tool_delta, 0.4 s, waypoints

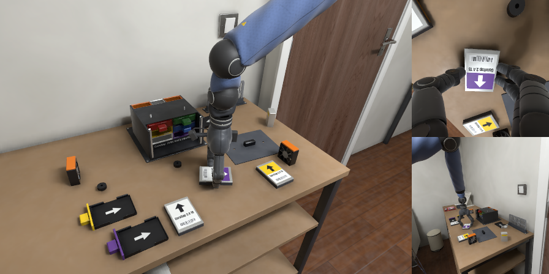R 54 564 637, -1 100 2, -2 -2 100, 63, tips 0 -42 176, 15 43 178, -15 43 178. Base. Camera 1388, 2 56 83, 100 -4 0

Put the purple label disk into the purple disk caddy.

R519478466500500494485t500537487i500470492m500470492 B500500500
